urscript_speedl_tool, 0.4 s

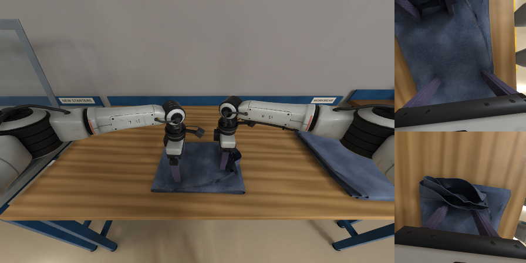R 108 470 370, 0 100 0, -6 0 -100, 75. L -73 471 341, 0 100 0, -6 0 -100, 128. Base. Head 0 40. Camera 504, 0 64 77, 100 0 0

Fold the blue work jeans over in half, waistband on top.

speedl(in_tool([0.002, 0.001, 0.016, 0.00, 0.00, 0.00]), a=5) # right
rq_move(106) # right
speedl(in_tool([0.001, 0.000, 0.015, 0.00, 0.00, 0.00]), a=5) # left
rq_move(0) # left
set_base([0.000, 0.000, 0.000])
set_head([0.00, 0.00])
